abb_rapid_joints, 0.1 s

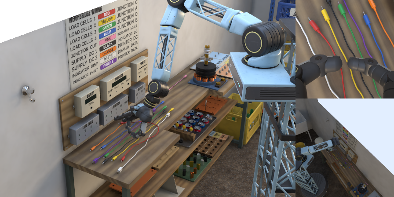R joints 50 76 30 118 0 -27 9, 639 -112 886, 50 18 -85, 53 -84 13, 8, tips 0 -17 157, 30 123 159, 0 15 160, -30 124 157. Torso joints 800. Base. Camera 536 1766 2041, 1 -89 -45, -100 -1 1
MoveAbsJ [50.5,76.5,30.3,118.2,0.5,-26.8,8.6], vmax, fine, tool0;
g_MoveTo 7.8;
Set_thumb [0.0,-16.5,157.4];
Set_index [30.3,122.5,159.0];
Set_middle [0.0,14.6,160.1];
Set_ring [-30.3,124.3,157.1];
Set_torso [799.8];
Set_base [0.0,0.0,0.0];

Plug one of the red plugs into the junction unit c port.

MoveAbsJ [49.9,76.9,30.5,116.3,-4.4,-19.6,5.5], vmax, fine, tool0;
g_MoveTo 8.1;
Set_thumb [0.0,-16.7,157.5];
Set_index [30.3,125.2,156.5];
Set_middle [0.0,14.7,159.5];
Set_ring [-30.3,123.9,157.5];
